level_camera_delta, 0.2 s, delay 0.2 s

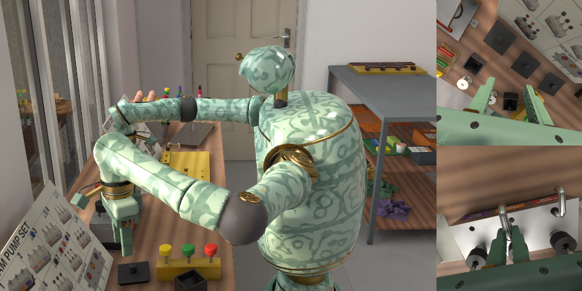R -281 660 1364, 0 100 0, 2 0 -100, 10. L -206 581 883, 0 100 0, -46 0 89, 47. Base. Camera 807, 0 37 93, 100 0 0

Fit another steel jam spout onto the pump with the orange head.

R499503496500500500490 L500500501 B500500500
